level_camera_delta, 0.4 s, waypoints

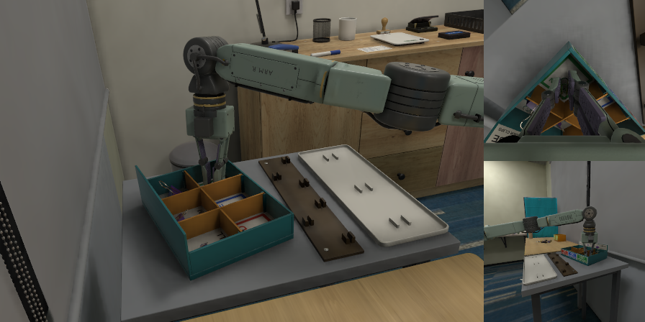R -81 406 722, -3 99 -14, 96 0 -28, 13. Base. Camera 441, -2 46 89, 100 5 0

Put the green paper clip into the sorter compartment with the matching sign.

R500502500500500500517 B500500500
